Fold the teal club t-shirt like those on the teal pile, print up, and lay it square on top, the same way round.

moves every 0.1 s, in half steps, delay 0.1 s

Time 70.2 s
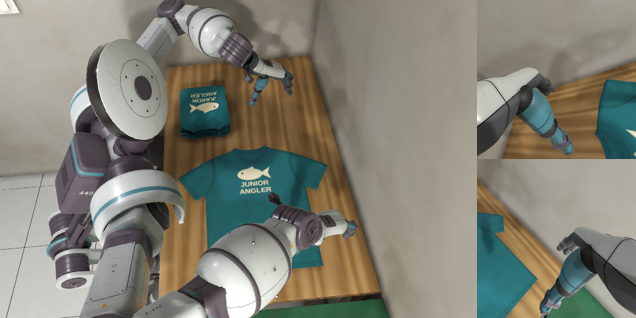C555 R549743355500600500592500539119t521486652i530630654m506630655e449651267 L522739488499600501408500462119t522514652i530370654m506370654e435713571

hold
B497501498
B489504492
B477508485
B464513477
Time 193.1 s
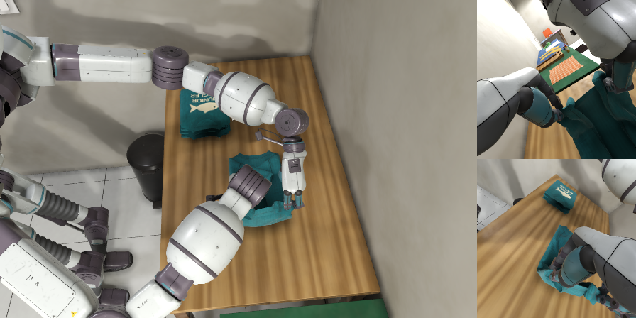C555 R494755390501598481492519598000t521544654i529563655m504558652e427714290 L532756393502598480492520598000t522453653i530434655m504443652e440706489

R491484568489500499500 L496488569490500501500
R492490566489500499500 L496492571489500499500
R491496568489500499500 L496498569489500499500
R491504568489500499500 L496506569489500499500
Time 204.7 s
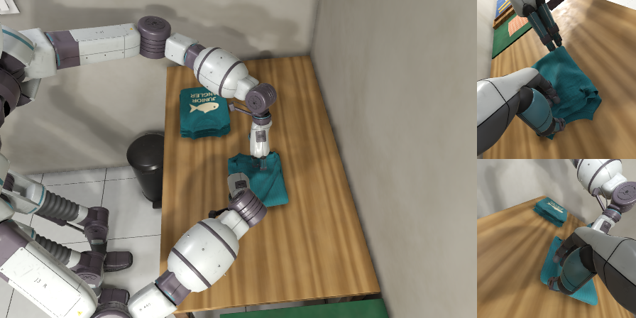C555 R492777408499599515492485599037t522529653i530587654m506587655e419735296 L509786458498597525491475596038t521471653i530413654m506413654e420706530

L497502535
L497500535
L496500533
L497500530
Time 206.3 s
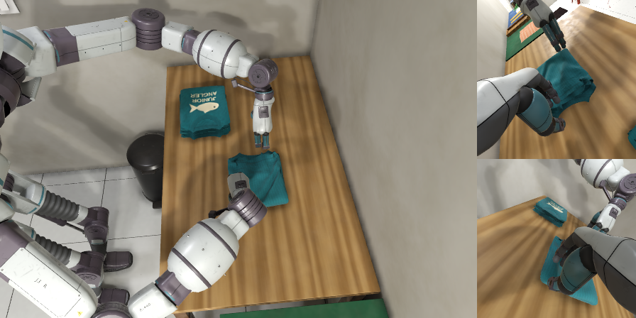C555 R492777408499599515492485599037t522529653i530587654m506587655e419735296 L512775471499598517491483598038t521471653i530413654m506413654e416703537

L507498489
R500502500 L513496477497500499500
L520494464496500499500
R500504500503500501500 L522494459e524496471
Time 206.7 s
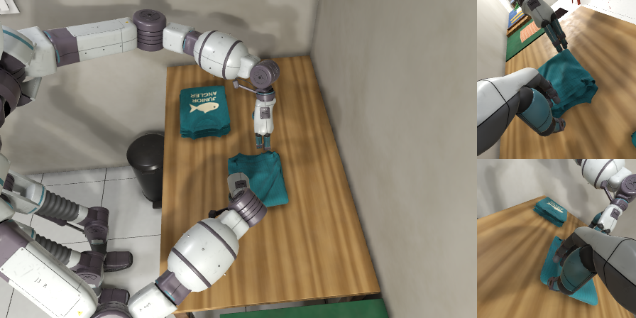C555 R492777408499599515492485599037t522529653i530587654m506587655e419736296 L514774469499599517491483598038t521471653i530413654m506413654e418703535

L526492451497500499500e528494465
R500502500 L528492446496500499500e529498461
R499502498e503494495 L527496441496500499500
Re501494496 L525496437496500499500
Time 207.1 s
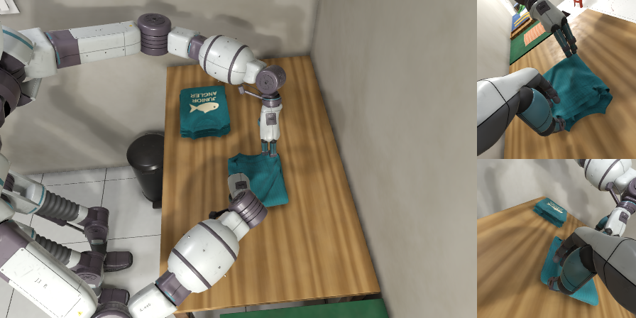C555 R492778408498599516492484598037t522529653i530587654m506587655e419736297 L519773459499599514491486599038t521471653i530413654m506413654e423703528

R502502499 L523498429
R500504500 L520500426496500499500
R500506500 L519504424
L519504424495500497500
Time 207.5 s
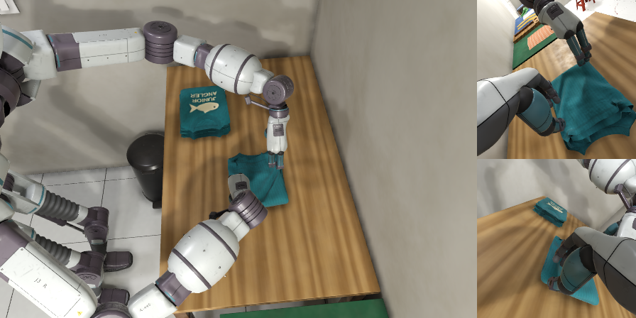C555 R492778408498599516492484598037t522529653i530587654m506587655e419735296 L523773445498599511491489599038t521471653i530413654m506413654e429704518

R500502500 L516504423e523502450
L514506428e523500450
R500504500 L513506430e522500451
L510512435e518506452
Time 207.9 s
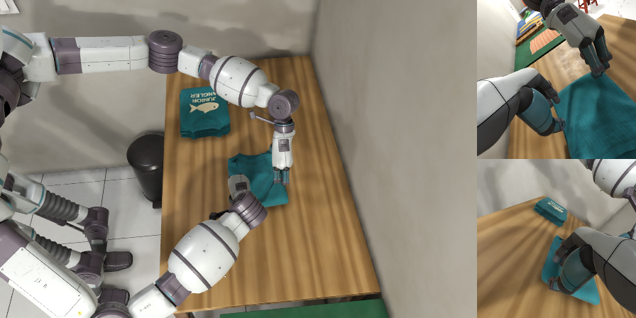C555 R492779408498599516492484598037t522529653i530587654m506587655e419736296 L527774429499600509491491599038t521471653i530413654m506413654e434705507

R500502500 L506520443e513510456
R500500500 L507524451e510512459
L503528459e507514464
L502526468e505512471
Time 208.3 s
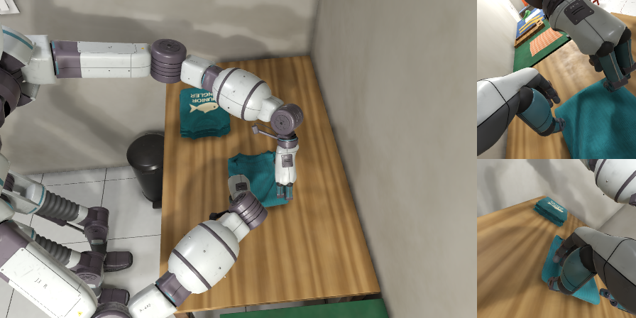C555 R492779408498599516492484598037t522529653i530587654m506587655e419736296 L529777417499600509491491599038t521471653i530413654m506413654e437707497

R500500500 L502514480
hold
hold
hold
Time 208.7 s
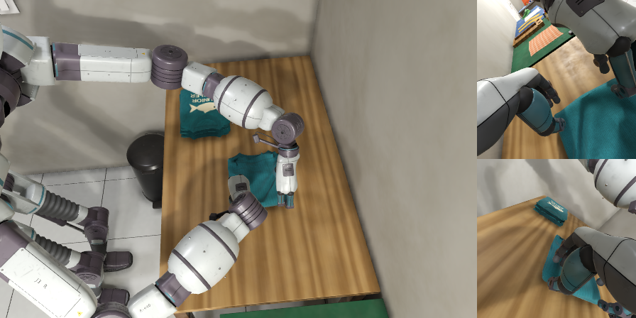C555 R492780408498599516492484598037t522529653i530587654m506587655e419736296 L529781413499600509491491599038t521471653i530413654m506413654e438708493

hold
hold
Le497512499
L500500500498500501500e492530494
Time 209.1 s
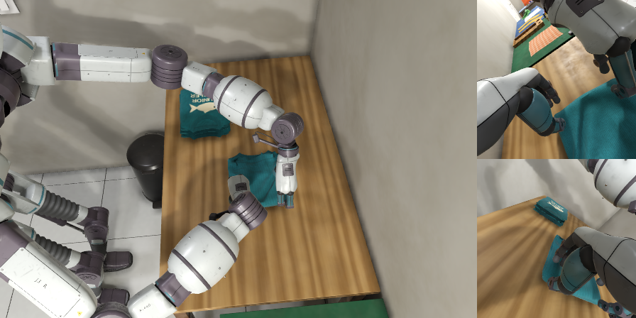C555 R492780408498599516492484598037t522529653i530587654m506587655e419736296 L529781413499600509491491599038t521471653i530413654m506413654e438709493

Le488542489
L500500500e487544485
Le487546481
Le486546477
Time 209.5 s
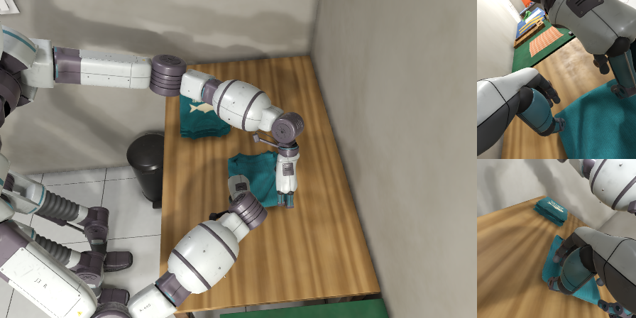C555 R492780408498599516492484598037t522529653i530587654m506587655e419736296 L529781413499600508491492599038t521471653i530413654m506413654e436716491

Le487542475
L499500498e487540473
Le488540470
Le487540466
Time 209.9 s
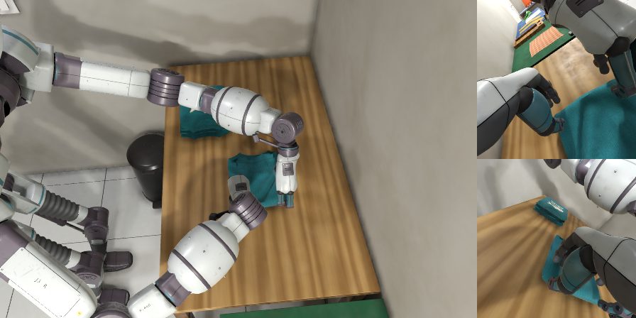C555 R492780408498599516492484598037t522529653i530587654m506587655e419736296 L529781413499600508491492599038t521471653i530413654m506413654e433725486

Le489534468
hold
hold
hold
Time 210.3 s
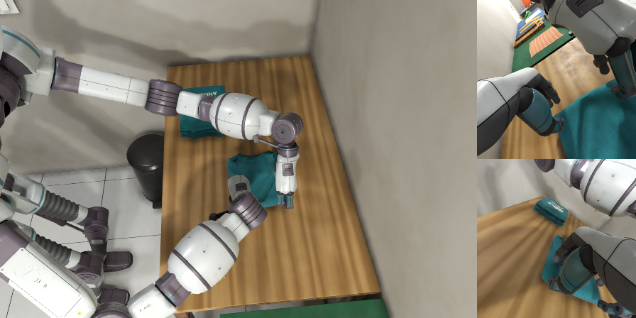C555 R492780408498599516492484598037t522529653i530587654m506587655e419736296 L529781413499600508491492599038t521471653i530413654m506413654e431731480

R500504500 L500506500
R500510500 L500512500
R502516499497500499500 L500516500
R502518499 L500516500
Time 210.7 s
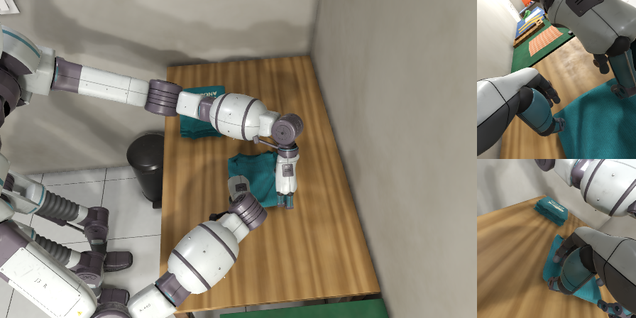C555 R492781408498599516492484598037t522529653i530587654m506587655e419736297 L529782413499600508491492599038t521471653i530413654m506413654e431732480

R502518499 L500518500
R499520498 L500522500
R499522498 L500522500
R499522498 L499520498
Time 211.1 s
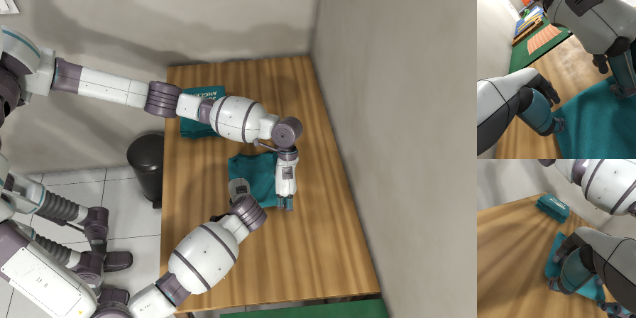C555 R492785408499599515492485599037t522529653i530587654m506587655e418737297 L529786413499600508491492599038t521471653i530413654m506413654e430733480

R502522499498500501500 L499520498
R502518499 L500518500
R500516500 L501516502
R500514500 L500512500
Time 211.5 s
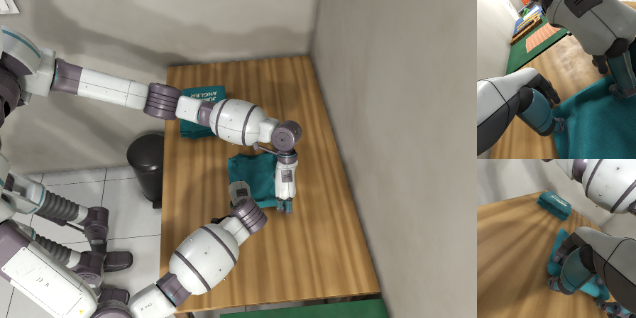C555 R492789407498599514492486599037t522529653i530587654m506587655e418739298 L529790413499600508491492599038t521471653i530413654m506413654e430734478

hold
hold
hold
R501506502t500502500i500499500m500498500 L501506504502500499500t501498500i500501500m500502500
R499506504502500499500t500505500i500496500m500495500 L502506506503500501500t501495500i500504500m500505500
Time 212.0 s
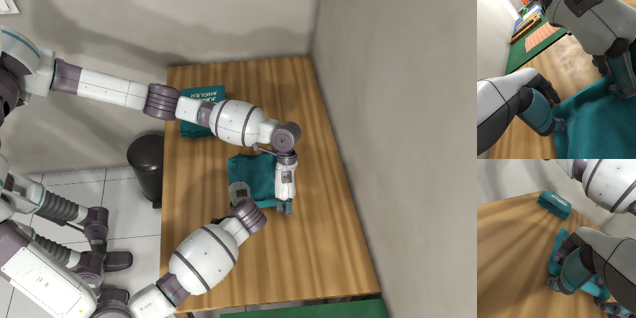C555 R492789407499599514492486599037t522529653i530587654m506587654e418739298 L529791412499600508491492599038t521471653i530413654m506413654e429734478

L500504506503500501500i500504500m500505500
R499506504503500501500t500505500i500496500m500495500 L500504506503500501500t500496500i500504500m500505500
R502506506504500501500t500505500i500495500m500495500 L500504506t500496500i500504500m500505500
R500506506504500501500m500495500 L500504506503500501500t500496500i500504500m500505500
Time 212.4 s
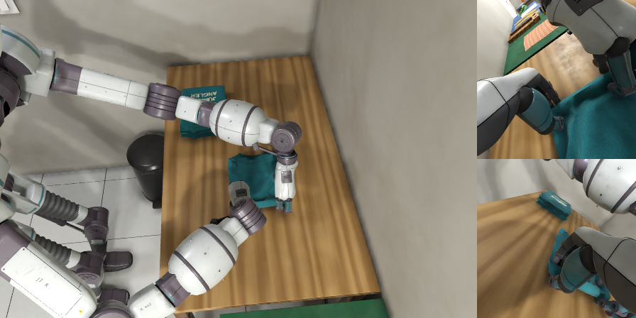C555 R492789408499599516492484598027t522534653i530583654m506582654e417740299 L529791414499599511491489599027t521466653i530418654m506419655e430733478

R500506506t499505500i500495500m500495500 L500504506t500496500i500505500m500505500
R500506506503500501500t500505500i500495500m500495500 L502504506503500501500t501496500i500505500m500505500
R500506506504500501500t500505500i500495500m500495500 L503504508504500501500t501496500i500505500m500505500
R499504504t500505500i500495500m500495500 L500504506t501496500i500505500m500506500
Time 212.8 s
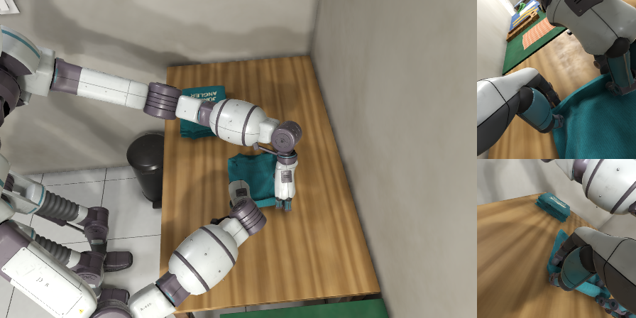C555 R492789410499598518492482598018t521539654i530578655m506577654e417741299 L529791415499599513491487599019t521462653i530423655m506424655e430733478

R499504504503500501500t500506500i500494500m500495500 L500504506502500499500t500496500i500505500m500506500
R500506506503500501500t500506500i500494500m500495500 L501504508502500499500t500495500i500506500m500506499
R500506506503500501500t500507500i500494500m500494500 L501504508503500501500t500495500i500507500m500507499
R499506504503500501500t500503499i500493499m500494500 L500506506503500501500t500494499i500507499m500507499
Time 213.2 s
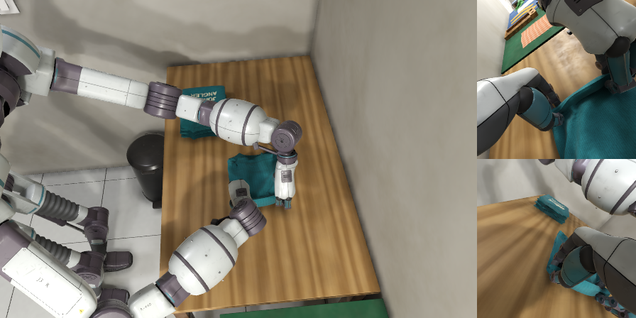C555 R492789411498598520492479598009t521543654i530572655m506572655e417742300 L529791416499599515491485599011t522460654i530427655m506429655e430733479

R501506504503500501500i500492499m500497499 L499506504503500501500t500493499i500508499
R501506504i500492499m500500499 L499506504t500498499i500507499m500506499
Ri500493499 Lt500491497i500507497m500504498
Rt501512497i500494497m500497499 L501506504t502475492i499517493m501509496
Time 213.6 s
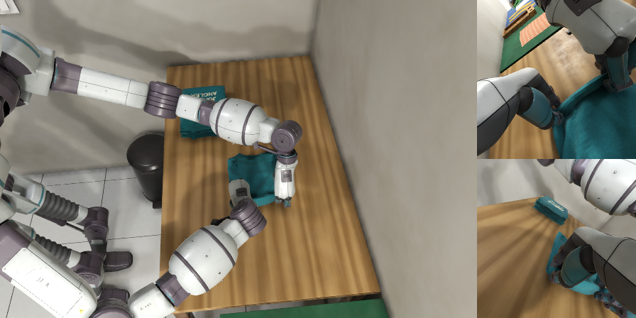C555 R492789412498597522492478597006t521541654i530567656m505569654e416742300 L528791417499599517492483598005t522459654i530432656m506434655e430732479

Rt503526491i499486493m501492497 Lt504462485i499524489m501512493
Rt505539484i499478489m501487495 Lt505459482i499526488m501514493
Rt506541482i498475488m501486494
Rt506541482m501487494 Lt505460482i500526487
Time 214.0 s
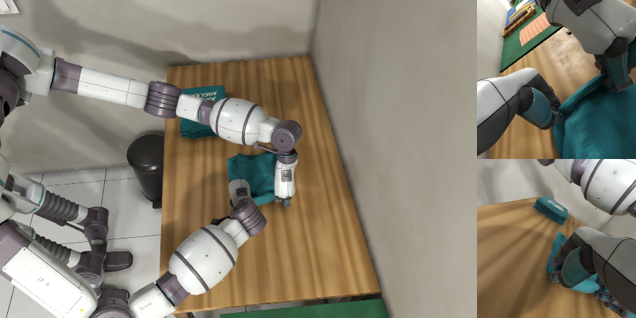C555 R492789412498598522492478597003t520543654i529565654m506569654e416742300 L528791417498599517492483598002t521457654i529434655m505435655e430732479

Lm502514492
Ri498476488m501486494 Lt505459482i499527487
Rt507541481
Lm499515492
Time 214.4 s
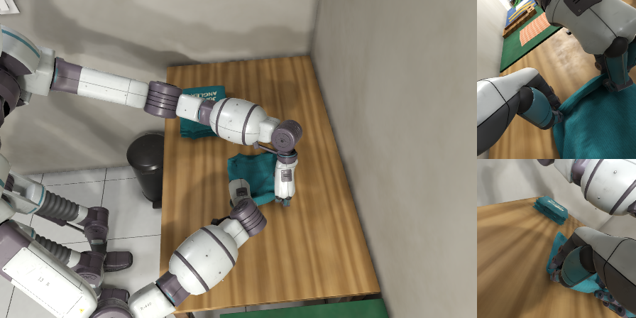C555 R492789412498597522492478597001t519544654i531563654m506569654e416742300 L529791417498599517492483598002t522457654i530434655m508435655e430732479

Ri498476488m501486493
L500506500500500500500
R499500503 L501500502
R499492504496500501500 L499490504498500501500
R500480506494500500500 L500480506496500499500
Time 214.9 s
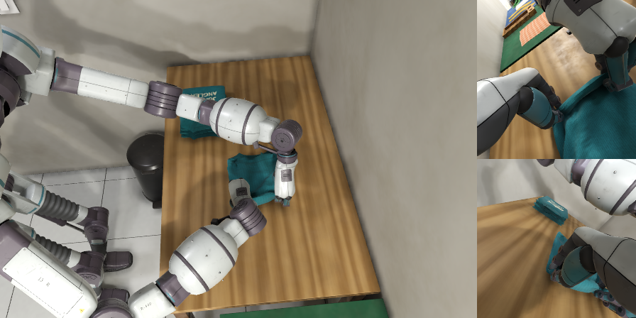C555 R492789412498598522492478597001t519544654i531563654m506568654e416742300 L529790417499599517492483598002t522456654i531434655m508435655e430732479

R499470511493500498500 L499472509496500499500
R498466513491500499500e521476499 L499466511494500500500
R499462515492500501500e524472503 L500462513494500500500
R499460517492500501500 L499462515496500499500
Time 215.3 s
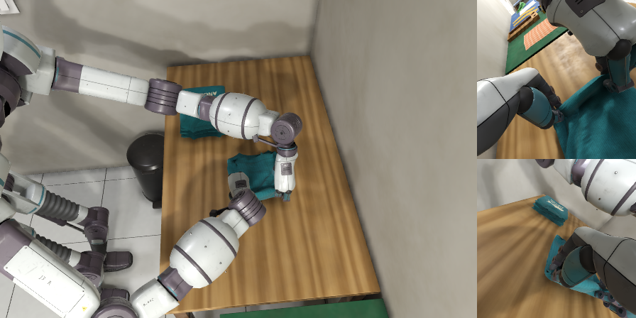C555 R492783414499599517492483598000t518545653i531561654m506568654e419739300 L528784419499599513491487599002t522456654i531434655m508434656e430732482

R498460520494500500500 L497462518496500499500
R496464520494500500500 L496466518496500499500
R497466518494500500500 L497468518496500501500
R497472518494500500500 L498472513496500501500
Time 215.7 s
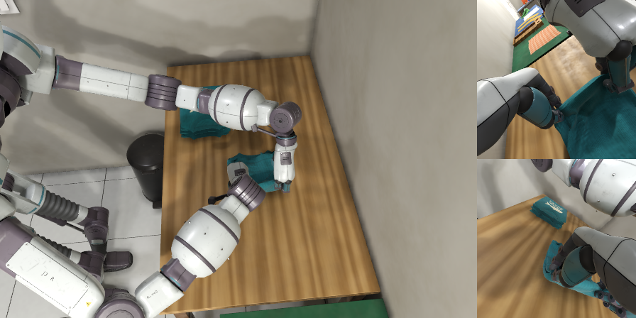C555 R491775417499599512492488599000t518545653i531561654m506568654e424735302 L528777422500599510491490599002t522456654i531434655m508434656e429731487

R499476515496500499500 L498478513
R497488509 L497488509498500501500
R499494504
hold
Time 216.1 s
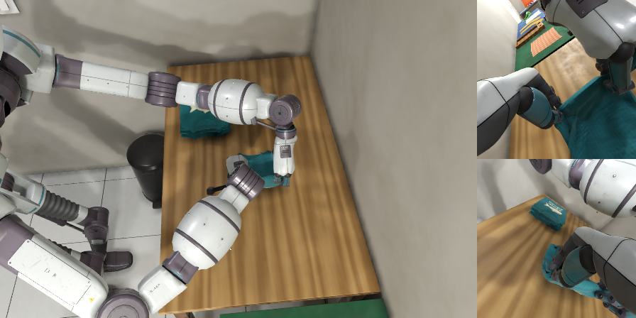C555 R491771420499600509492491599000t518545653i531561654m506568654e427732304 L527772425499600508491491599002t522456654i531434655m508434656e429731489

hold
hold
R499490504 L500490506
R499480511 L499480511
R499472517497500499500 L499472517
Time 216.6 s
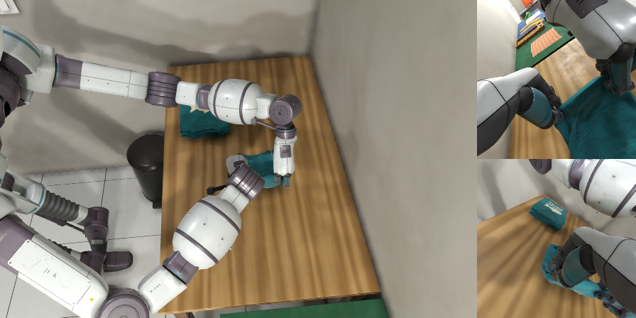C555 R491771420499600509492491599000t518545653i531561654m506568654e427732304 L527772425499600509492491599002t522456654i531434655m508434656e429731490

R498470520 L498470520498500501500
R497466522498500501500 L497466522
R497464524 L497464524497500499500
R497460528498500501500 L496462527
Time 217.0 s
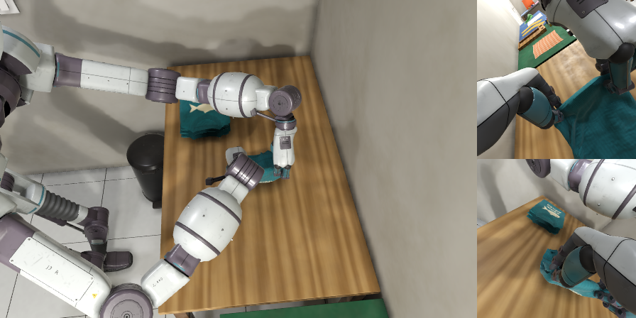C555 R491764424499600508492492599000t518545653i531561654m506568654e430730307 L527766429499600508491492599002t522456654i531434655m508434656e429729493

R496458531 L497458530498500501500
R497456535497500499500e524476522 L496456531496500501500
R497456535497500499500 L495456535
R496456537496500499500 L494458538496500501500
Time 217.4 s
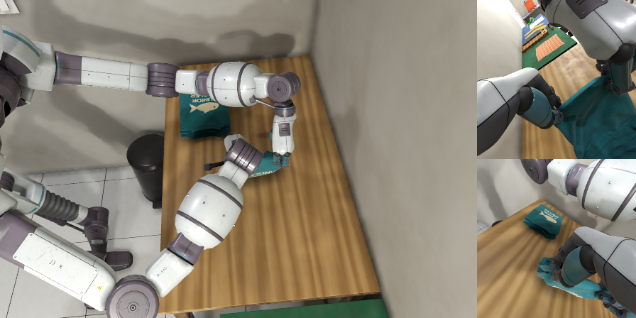C555 R490756430499600506492494599000t518545653i531561654m506568654e434726311 L527757434500600506491494599002t522456654i531434655m508434656e429727498

R494456540 L496454539
R494456546496500501500 L494458544496500499500
R493456549496500499500 L492456547496500499500
R492454551496500499500 L491456549496500499500
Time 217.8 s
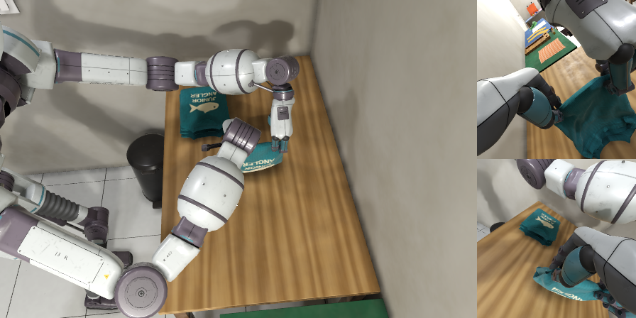C555 R489747438499600504492496600000t518545653i531561654m506567654e439722318 L525748442500600504491496600002t522456654i531434655m508434656e428724503

R490454552496500499500 L492456551496500501500
R489456550 L489456550496500501500e492482534
R489456548497500499500 L487454549e491480537
R483452544 L482454546498500501500
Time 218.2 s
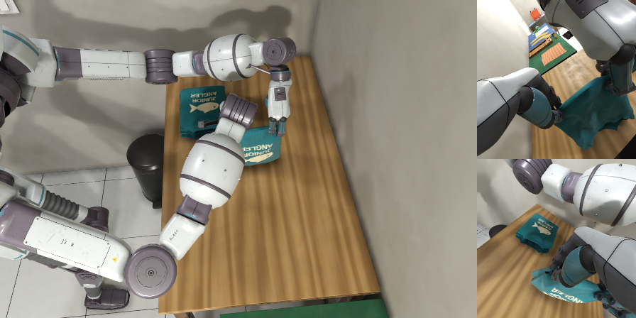C555 R487738448500600501492499600000t518545653i531561654m506567654e444716327 L523739453500600500491500600002t522456654i531434655m508434656e426722510

R474448542e517468532 L476452542
R465448539e515470525 L465450539
R456446538 L455448536
R448454534 L447456532
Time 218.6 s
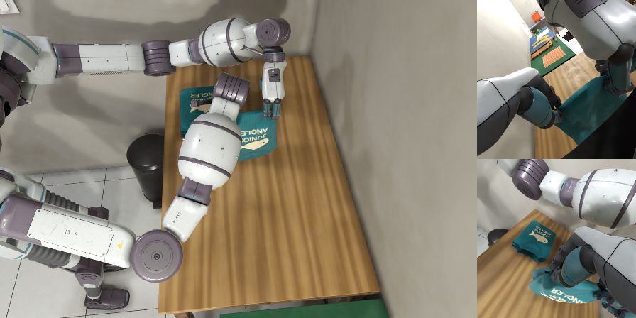C555 R481726458500600500492500600000t518545653i531561654m506567654e448709335 L517727463500600500491500600002t522456654i531434655m508434656e422719520

R447456530 L445458531
R446464528 L446464527
R445470525 L446470522
R446474520 L446474520e465488554
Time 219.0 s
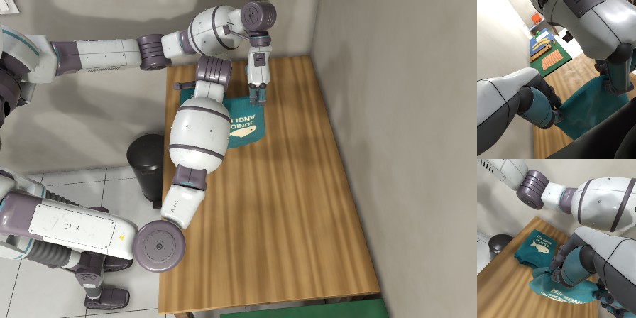C555 R471719464500600500492500600000t518545653i531561654m506567654e450707338 L507720468500600500491500600002t522456654i531434655m508434656e418719526

R444478516501500502500 L442478517e461482559
R442482517 L442482517e462492551
R444486516 L444488515
R448492515 L450494515
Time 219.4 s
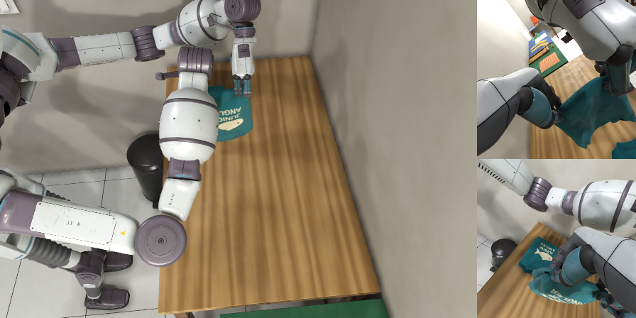C555 R458714468500600500492500600000t518545653i531561654m506567654e451706341 L494715472501600500491500600002t522456654i531434655m508434656e409718538

R454494515 L454494515
R458498514 L458498514
R463500515e501494510 L463500515
R466500513e503494509 L468500511
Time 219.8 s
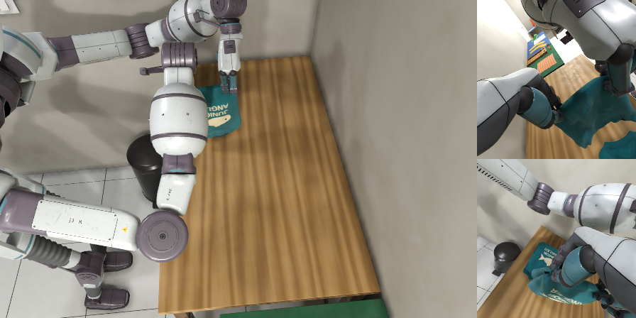C555 R450713471500600500492500600000t518545653i531561654m506567654e451706343 L486714475500600500491500600002t522456654i531434655m508434656e404719542

R472498511 L474500511
L485502505
R496498501 L494498502
hold
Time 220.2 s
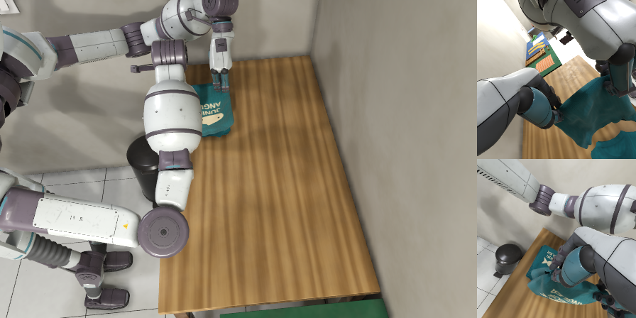C555 R444713473500600500492500600000t518545653i531561654m506567654e451705345 L480714477500600500491500600002t522456654i531434655m508434656e400720546

hold
hold
hold
hold
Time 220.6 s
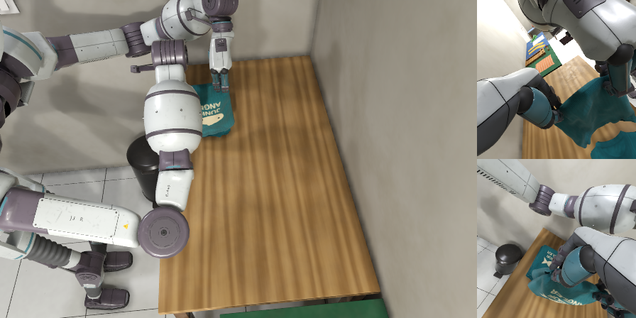C555 R444713473499600500492500600000t518545653i531561654m506567654e451705344 L480714477500600500491500600002t522456654i531434655m508434656e400720546

hold
hold
hold
hold
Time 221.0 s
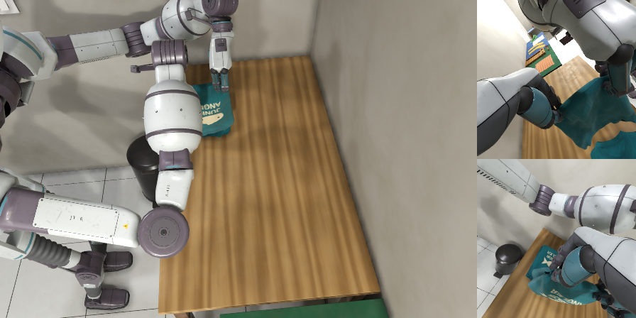C555 R444713473499600500492500600000t518545653i531561654m506567654e451705344 L480714477500600500491500600002t522456654i531434655m508434656e400720546

hold
hold
hold
hold
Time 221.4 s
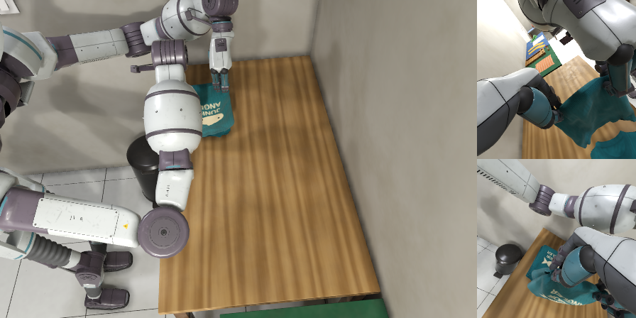C555 R444713473499600500492500600000t518545653i531561654m506567654e451705344 L480714477500600500491500600002t522456654i531434655m508434656e400720546

hold
hold
hold
hold
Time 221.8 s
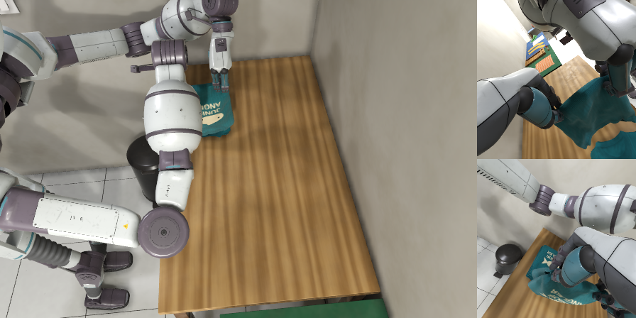C555 R444713473499600500492500600000t518545653i531561654m506567654e451705344 L480714477500600500491500600002t522456654i531434655m508434656e400720546

hold
hold
R499506496497500499500 L501506496
R499512492 L501512489497500499500
R500516487496500499500 L501518485
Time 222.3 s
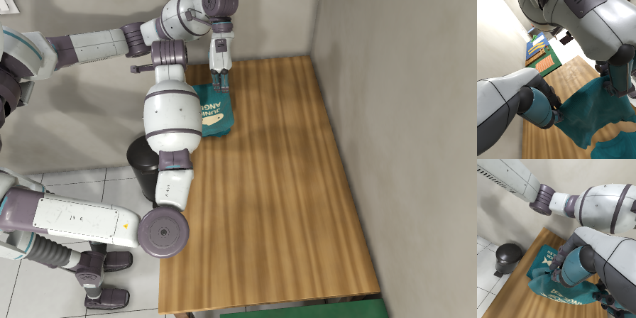C555 R444714472500600499492501600000t518545653i531561654m506567654e451705344 L480715476500600500491500600002t522456654i531434655m508434656e400720546

R501518485496500499500 L501518485496500499500
R501520485496500499500 L501522483496500499500
R501524485494500500500 L501524483496500499500
R500528487494500500500 L501528485496500499500
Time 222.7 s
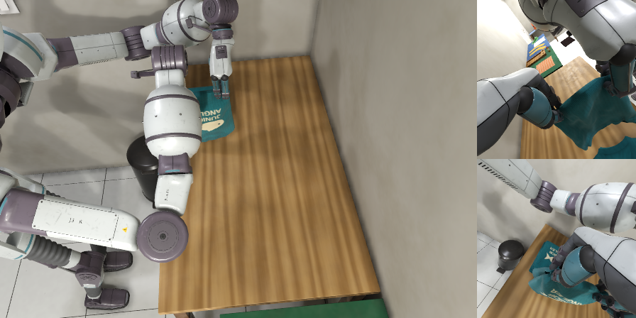C555 R444717469500600496492504600000t518545653i531561654m506567654e451707342 L480719473500600497491503600002t522456654i531434655m508434656e399723545

R500532487494500500500 L502530487494500500500
R501536489494500500500 L501534489494500500500
R501538489491500499500 L501538491494500500500
R499540492491500499500 L501540491493500498500
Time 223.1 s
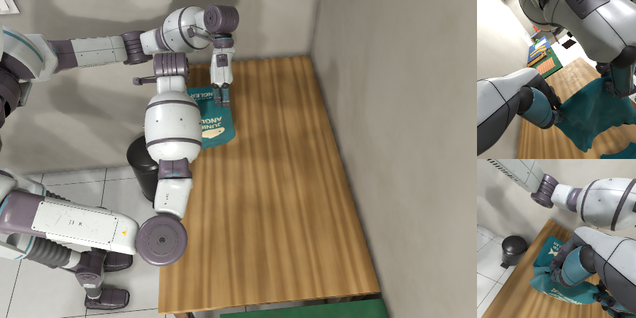C555 R444724467500600492492508599000t518545653i531561654m506567654e450709340 L480726470500600493491507599002t522456654i531434655m508434656e397728543

R500540494491500499500 L500540494491500499500
R500538500492500501500 L499538498491500499500
R499534509491500499500 L498534507491500499500
R497530524489500499500 L499528522491500499500
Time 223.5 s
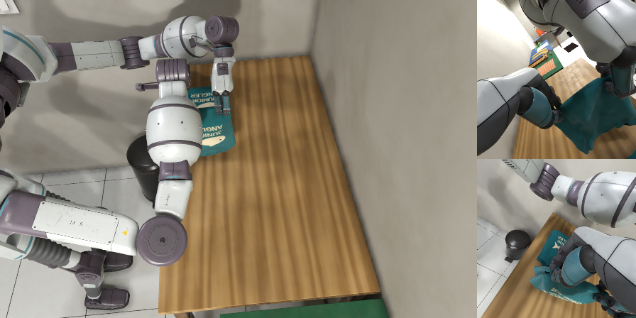C555 R444732465500599486492514599000t518545653i531561654m506567654e449711341 L481734469501599488491513599001t522456654i531434655m508434656e393733543

R496524537489500499500 L497526535489500499500
R496514546491500499500 L495518542489500499500
R494508546491500499500 L496510544491500499500
R494500546493500498500 L496502546493500498500
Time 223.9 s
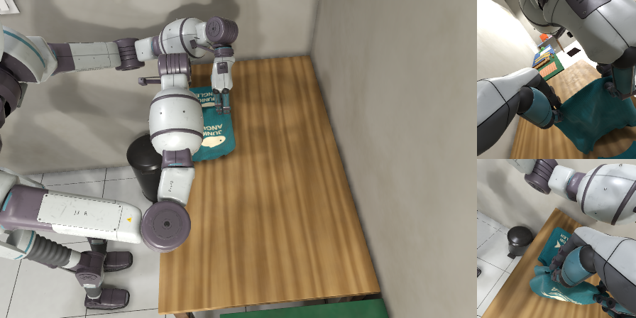C555 R444737473501598479492521597000t518545653i531561654m506567654e450710350 L480738475501598480492520598001t522456654i531434655m508434656e387736545

R495498548493500498500 L496500546494500500500
R496500550493500498500e504478558 L495500548494500500500
R496500552494500500500 L496500552494500500500
R496500550496500499500 L496502552
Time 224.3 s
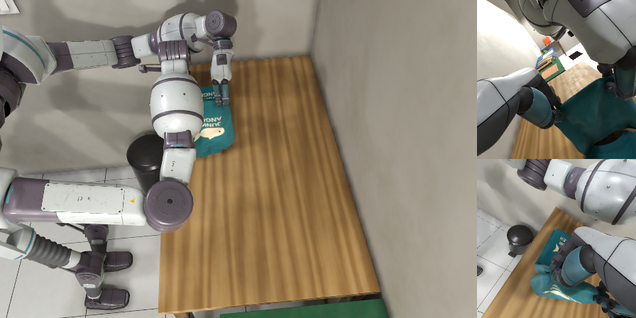C555 R443737482502596473492527596000t518545653i531561654m506567654e451707362 L479738485502597476492524597001t522456654i531434655m508434656e383736548

R493500549496500499500 L495502548498500501500
R496500546495500497500 L496500546
R496502546496500499500 L496502546
R496506544497500499500e499470542 L496504544
